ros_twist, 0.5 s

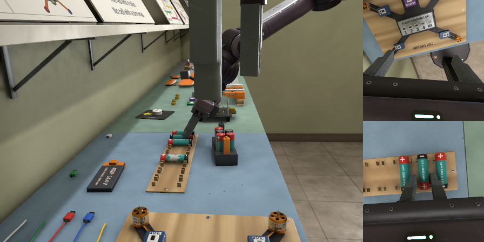R 676 -108 36, 47 17 -87, 34 -94 0, 26. L 378 389 289, 0 0 -100, 0 -100 0, 110. Base. Camera 286 672 333, 44 -85 -29, -89 -45 -4

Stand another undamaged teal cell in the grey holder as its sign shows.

right_twist: {linear: {x: 0.001, y: 0.001, z: -0.019}, angular: {x: 0.00, y: 0.00, z: 0.00}}
right_gripper: {position: 0.012}
left_twist: {linear: {x: 0.000, y: 0.000, z: 0.000}, angular: {x: 0.00, y: 0.00, z: 0.00}}
left_gripper: {position: 0.110}
cmd_vel: {linear: {x: 0.000, y: 0.000}, angular: {z: 0.000}}
